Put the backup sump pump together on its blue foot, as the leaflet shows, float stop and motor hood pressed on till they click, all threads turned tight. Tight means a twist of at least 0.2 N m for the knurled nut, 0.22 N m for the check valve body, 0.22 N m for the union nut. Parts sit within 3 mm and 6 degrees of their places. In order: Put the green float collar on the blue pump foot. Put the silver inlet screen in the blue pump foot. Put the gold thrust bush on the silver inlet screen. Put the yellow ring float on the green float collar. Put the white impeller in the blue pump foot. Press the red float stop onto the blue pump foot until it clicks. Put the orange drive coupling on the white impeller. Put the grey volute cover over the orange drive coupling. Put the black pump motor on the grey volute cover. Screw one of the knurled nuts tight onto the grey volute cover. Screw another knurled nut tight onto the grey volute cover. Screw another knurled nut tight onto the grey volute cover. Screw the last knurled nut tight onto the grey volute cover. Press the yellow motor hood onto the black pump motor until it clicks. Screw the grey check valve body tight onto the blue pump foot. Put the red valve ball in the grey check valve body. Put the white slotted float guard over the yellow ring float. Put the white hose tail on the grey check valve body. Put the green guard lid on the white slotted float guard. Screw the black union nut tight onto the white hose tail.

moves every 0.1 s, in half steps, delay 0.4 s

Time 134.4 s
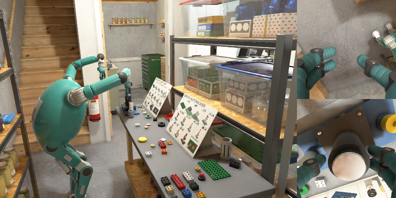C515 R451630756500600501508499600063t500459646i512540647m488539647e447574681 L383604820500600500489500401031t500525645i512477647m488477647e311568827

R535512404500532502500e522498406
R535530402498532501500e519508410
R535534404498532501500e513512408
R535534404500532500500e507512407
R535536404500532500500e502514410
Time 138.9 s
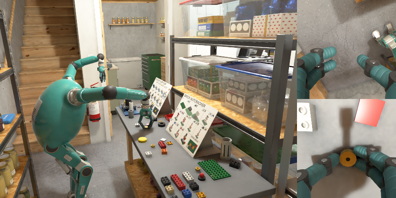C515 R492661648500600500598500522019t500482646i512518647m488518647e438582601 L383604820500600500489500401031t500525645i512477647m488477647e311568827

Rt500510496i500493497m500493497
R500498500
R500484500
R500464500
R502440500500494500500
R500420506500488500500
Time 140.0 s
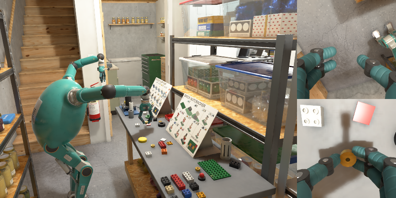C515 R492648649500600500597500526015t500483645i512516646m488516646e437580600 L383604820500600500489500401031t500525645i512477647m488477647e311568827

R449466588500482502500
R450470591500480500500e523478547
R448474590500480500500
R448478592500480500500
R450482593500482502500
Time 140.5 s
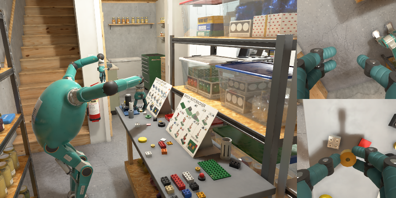C515 R481633668500600500591500542015t500483645i512516646m488516646e440575606 L383604820500600500489500401031t500525645i512477647m488477647e311568827

R449488594500482502500
R449490594502480500500
R452490593502480500500e517484581
R451488595500480500500e511480585
R449490594500480500500e507482588
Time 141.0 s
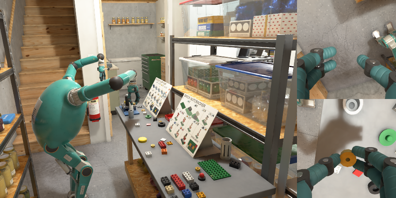C515 R467626693500600500581500558015t500483645i512516646m488516646e447571621 L383604820500600500489500401031t500525645i512477647m488477647e311568827

R449490594502482500500
R452490593502482500500
R449488594500480500500
R449490594500480500500
R451492595502480500500e478494594
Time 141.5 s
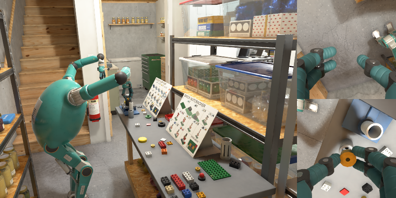C515 R453623719500600500569500573015t500483645i512516646m488516646e451567645 L383604820500600500489500401031t500525645i512477647m488477647e311568827

R455500596502482499500e472496594
R460512593502482499500e471508590
R478544577500480500500e479526575
R500574558500480500500
R512580536502486500500
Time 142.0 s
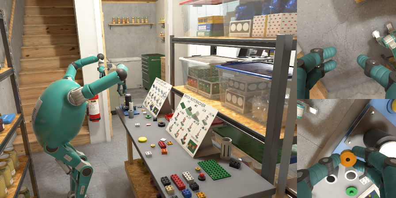C515 R439620745500600500554500584015t500483645i512516646m488516646e447565671 L383604820500600500489500401031t500525645i512477647m488477647e311568827

R516574518502494500500
R512554509502498499500
R505536503
R501518502
hold
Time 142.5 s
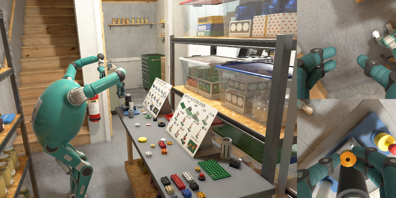C515 R434634764500600499540501592015t500483645i512516646m488516646e443573690 L383604820500600500489500401031t500525645i512477647m488477647e311568827

R500500500
hold
hold
R500504498
R499508498500500502500
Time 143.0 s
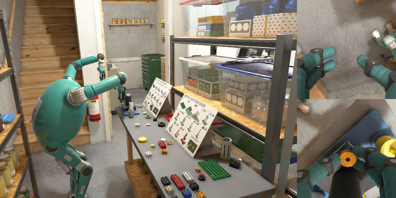C515 R436643765500600500539500592015t500483645i512516646m488516646e444579691 L383604820500600500489500401031t500525645i512477647m488477647e311568827

R498510500
R500510500
R500510500
R500510500
R500510500
R500508500
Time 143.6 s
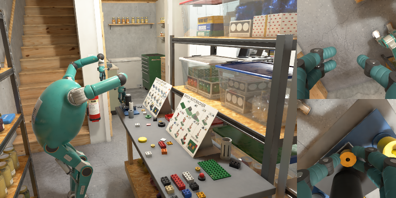C515 R436644765499600500539500592015t500483645i512516646m488516646e444579691 L383604820500600500489500401031t500525645i512477647m488477647e311568827

hold
R500500500
hold
hold
hold
hold
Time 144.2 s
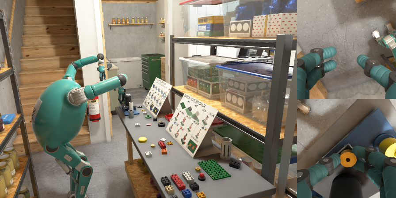C515 R436646765499600500539500592015t500484645i512516646m488516646e444581691 L383604820500600500489500401031t500525645i512477647m488477647e311568827

hold
Rt500505498i500496499m500497499
Rt500501500i500499500m500499500
Rt500499500i500501500m500501500
Rt500497500i500503500m500503500
Rt500497500i500504500m500504500
Ri500503500m500503500
Rt500498500
Rt500498500
hold
R501500502500500498500
R493502502499500498500
R473502499
R473500493
R500500485
R526500480
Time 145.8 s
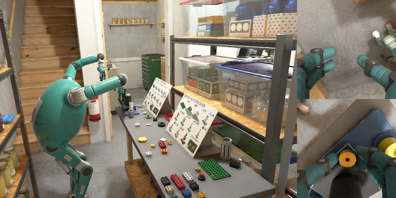C515 R436646765500600500539500592025t500478645i512521647m488520647e444581691 L383604820500600500489500401031t500525645i512477647m488477647e311568827

R538500479m500492498
R539500491m500491498
R533502517i500494499m500496499
R513502532500500500500i500493498m500500501
R486500530i500497499
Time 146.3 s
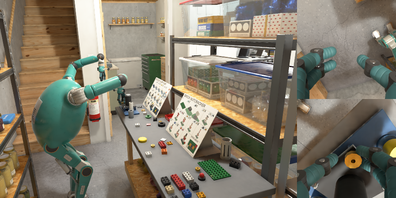C515 R436646763500600500538500592030t500478645i512524647m488525647e445580690 L382604820500600500489500401031t500525645i512477647m488477647e311568827

R470500521i500499500m500502500
R458500520i500501501e484490521
R458500510t500506499
R469500484t500508498
R490500467t500504499
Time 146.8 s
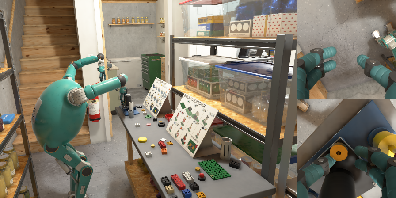C515 R439647767501600499539501592029t500474646i512520646m488520647e444582693 L383604820500600500489500401031t500525645i512477647m488477647e311568827

R514498469t500501500
R533500475t500499501m500497500
R540502479t500499500m500492499
R537500493t500499500m500491499
R533500515i500494498m500497499
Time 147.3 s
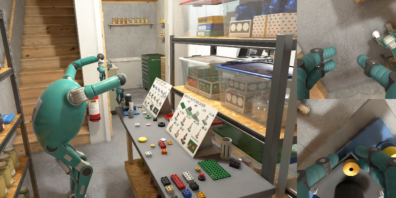C515 R432646765501600501538499592027t500479645i512521647m488526647e443580692 L383604820500600500489500401031t500525645i512477647m488477647e311567827

R513502532i500493498
R486502531i500497499m500501500
R468500521i500499500
R458498520i500501500
R460500511t500506499
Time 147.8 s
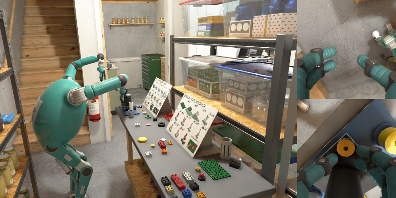C515 R441646765500600500539500592026t500478645i512522647m488520646e445581690 L383604820500600500489500401031t500525645i512477647m488477647e311567827

R471500484t500508498e505486487
R490500465t500504499e517486467
R515500467t500501500e516490471
R531500475t500499500e514502477
R540500481m500492498e511502480
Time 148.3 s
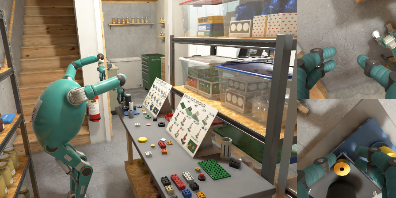C515 R432647768501600500539500592027t500477646i512521646m488520647e442582695 L382604820500600500489500401031t500525645i512477647m488477647e311567827

R539502493t500499500m500492498
R535502515i500494499m500496499
R513502530i500493499m500499500
R486500531i500497500m500501501
R467500523i500499500
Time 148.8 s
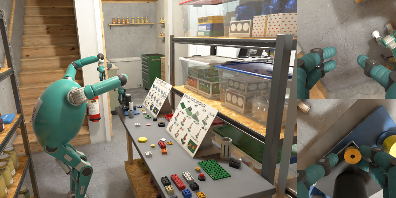C515 R438646763500600500538499592028t500478645i512526647m488522647e445580689 L382604820500600500489500401031t500525645i512477647m488477647e311568827

R458500520i500501500m500501500
R460500511t500506499
R471500484t500507499
R490500465
R515500467t500501500
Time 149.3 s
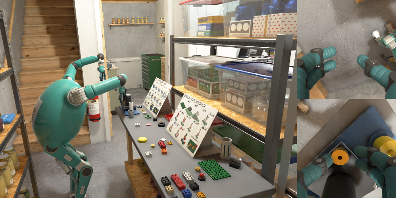C515 R437647767500600499539501592031t500472646i512520647m488521647e443582694 L383604820500600500489500401031t500525645i512477647m488477647e311567827

R531500475t500499500
R538502481m500492499
R539502493m500492499e503500495
R535502515i500494499m500496499e492502516
R514500533i500493499m500499500
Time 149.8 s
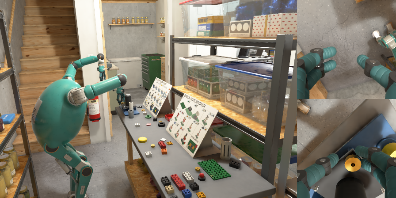C515 R434646764501600501538499592028t500479645i512521647m488528648e445581691 L382604820500600500489500401031t500525645i512477647m488477647e311567827

R486500531i500497500m500501500
R467500523i500499500
R456500520i500501500
R459500508t500507499
R471500482t500508498
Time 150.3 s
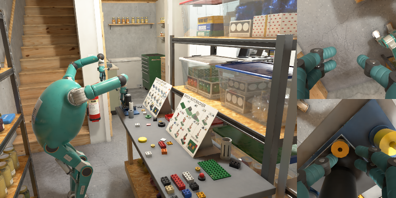C515 R440646766500600500539500592026t500477646i512521647m488520646e444582692 L383604820500600500489500401031t500525645i512477647m488477647e311568827

R490500465t500503499
R514500469
R533502475t500499500
R540502479m500492498e511500480
R537502493m500491498e504500493
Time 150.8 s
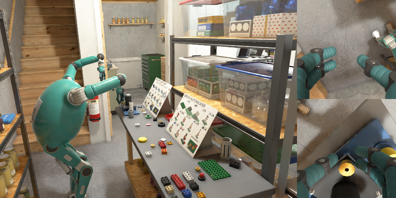C515 R432646766501600500539500592025t500479645i512521647m488522647e443581694 L382604820500600500489500401031t500525645i512477647m488477647e311568827

R533502517i500494498m500496499e492504516
R513502532i500493498m500500501
R486498531i500497499m500501500
R468500521i500500501m500501500
R458500520i500501501m500501500
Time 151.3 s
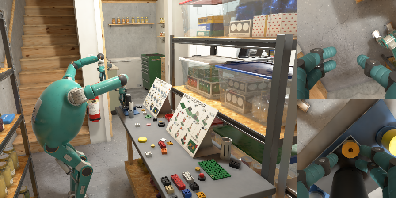C515 R440646763500600500539500592027t500478645i512525647m488520646e446581688 L383604820500600500489500401031t500525645i512477647m488477647e311568827

R460500511t500506499
R469500484t500507499
R488500464
R514500469t500501500
R533500475t500499500
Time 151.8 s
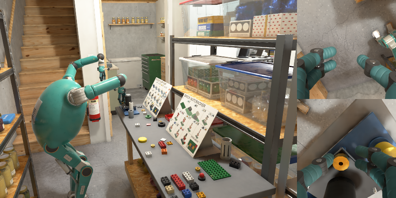C515 R434647769500600500539500592030t500474646i512521647m488521646e442582695 L383604820500600500489500401031t500525645i512477647m488477647e311568827

R540502479m500492498e511498482
R539502493m500491498e503500495
R533500517i500494498m500496499e492504516
R520498528i500493498m500499500
R508502518i500497499m500501500
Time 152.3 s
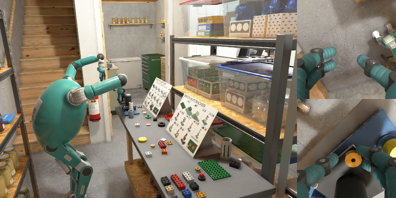C515 R435646763500600501538499592029t500479645i512525648m488526648e445581689 L383604820500600500489500401031t500525645i512477647m488477647e311568827

R502502507i500499500
Ri500501500
hold
R493500504
R479500511
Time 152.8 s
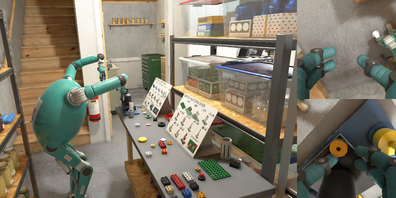C515 R441647766500600500539500592025t500478645i512520646m488520646e444582692 L383604820500600500489500401031t500525645i512477647m488477647e311568827

R465500516
R454498519
R458498510t500506499
R471500484t500507499
R490502467
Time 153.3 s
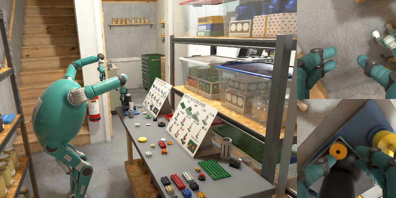C515 R439647767501600499539500592029t500474646i512521646m488521646e443582693 L383604820500600500489500401031t500525645i512477647m488477647e311568827

R514500469t500501500
R531502475t500499500m500497500
R540502479m500493499
R539500493m500492499
R533500515i500494499m500496499
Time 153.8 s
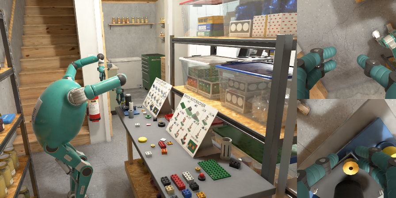C515 R432646765501600501538499592028t500479645i512521646m488526647e444580692 L383604820500600500489500401031t500525645i512477647m488477647e311568827

R513502532i500493499m500499500e482500531
R486502531i500497500m500501500
R467500523i500499500
R458500520i500501500
R461500509t500507499
